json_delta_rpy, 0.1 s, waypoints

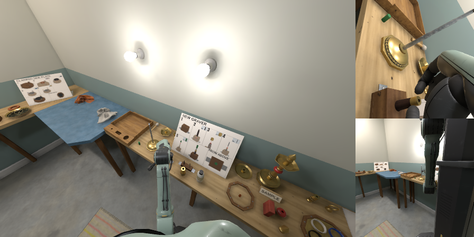R 461 -365 77, -4 -38 -92, 92 -37 11, 13, tips 22 33 128, 23 78 130, 8 52 88, -13 50 77. Base. Head -48 40. Camera 87 -63 784, 51 -57 -64, -74 -67 0

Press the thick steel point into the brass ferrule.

{"arm": {"position": {"x": 0.0, "y": 0.0, "z": -0.7}, "rotation": {"roll": 0.1, "pitch": 0.3, "yaw": 0.0}, "thumb": {"thumb_x": 0.0, "thumb_y": 1.4, "thumb_z": 0.4}, "index": {"index_x": -0.5, "index_y": 0.2, "index_z": -0.1}, "middle": {"middle_x": 0.0, "middle_y": 0.3, "middle_z": 1.5}, "ring": {"ring_x": 0.4, "ring_y": -1.3, "ring_z": 2.5}}, "base": {"forward": 0.4, "left": 0.0, "turn_left": 0.0}, "head": {"pan": 0.5, "tilt": 0.0}}
